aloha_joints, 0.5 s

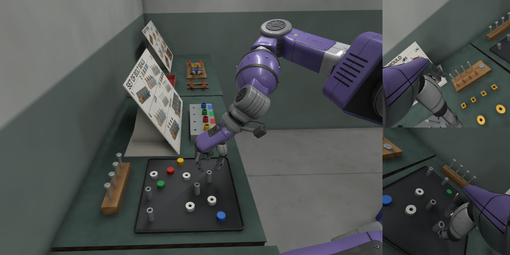R joints -39 122 56 131 46 -59 83, 478 -174 58, 0 0 -100, 99 10 0, 15, tips 15 26 124, 15 68 125, 6 44 74, -10 40 66. L joints 134 76 -75 136 79 -88 60, 429 238 232, 0 0 -100, -100 0 0, 96, tips 15 12 123, 21 -106 124, 4 -106 125, -13 -107 122. Torso joints 346. Base. Camera 528 326 516, 0 -84 -54, -100 1 -1
[2.346, 1.320, -1.313, 2.378, 1.382, -1.535, 1.048, 1.00, 0.015, 0.012, 0.123, 0.021, -0.106, 0.124, 0.004, -0.106, 0.125, -0.013, -0.107, 0.122, -0.679, 2.126, 0.973, 2.293, 0.806, -1.037, 1.441, 0.16, 0.015, 0.026, 0.124, 0.015, 0.068, 0.125, 0.006, 0.044, 0.074, -0.010, 0.040, 0.066, 0.346, 0.000, 0.000, 0.000]

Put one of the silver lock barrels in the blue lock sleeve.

[2.346, 1.320, -1.313, 2.378, 1.382, -1.535, 1.048, 1.00, 0.015, 0.012, 0.123, 0.021, -0.106, 0.124, 0.004, -0.106, 0.125, -0.013, -0.107, 0.122, -0.719, 2.135, 0.956, 2.278, 0.747, -1.019, 1.470, 0.03, 0.015, 0.034, 0.124, 0.016, 0.058, 0.126, 0.006, 0.044, 0.074, -0.010, 0.040, 0.065, 0.346, 0.000, 0.000, 0.000]
